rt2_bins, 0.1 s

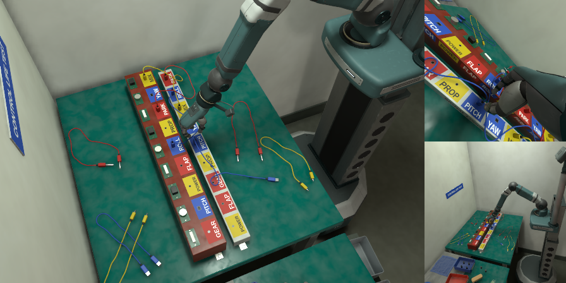R 637 -9 114, -8 -4 -100, 100 3 -8, 14, tips 15 26 124, 15 68 125, 6 43 74. Base. Camera 879 729 1226, -21 -51 -83, -92 38 0

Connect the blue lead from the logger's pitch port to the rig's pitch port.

0 128 128 129 128 128 128 216 128 128 128 128 128 128 128 128 128 128 128 128
